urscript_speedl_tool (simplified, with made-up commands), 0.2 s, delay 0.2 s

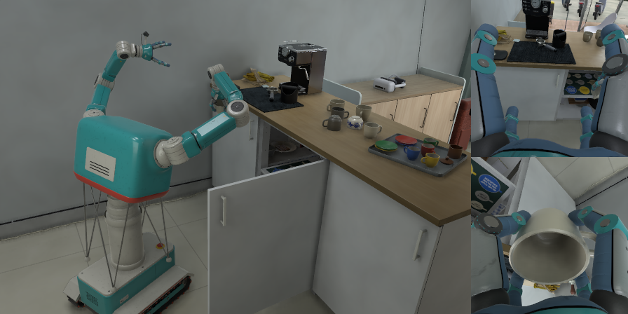R -54 686 2030, 11 92 37, -53 -26 81, 57, tips 0 -35 123, 35 0 123, 0 35 123, -36 0 123. L -348 447 2146, 89 14 43, 38 -75 -54, 126, tips 0 73 123, 73 0 123, 0 -73 123, -73 0 123. Base. Camera 1618, 1 43 90, 100 -3 0

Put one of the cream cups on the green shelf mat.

right: speedl(in_tool([0.028, 0.014, 0.188, -0.14, 0.07, -0.09]), a=5)
right: rq_move(168)
right: set_thumb([0.000, 0.000, 0.000])
right: set_index([0.000, 0.000, 0.000])
right: set_middle([0.000, 0.000, 0.000])
right: set_ring([0.000, 0.000, 0.000])
left: speedl(in_tool([0.000, 0.000, 0.000, 0.00, 0.00, 0.00]), a=5)
left: rq_move(0)
left: set_thumb([0.000, 0.000, 0.000])
left: set_index([0.000, 0.000, 0.000])
left: set_middle([0.000, 0.000, 0.000])
left: set_ring([0.000, 0.000, 0.000])
set_base([0.000, 0.000, 0.00])
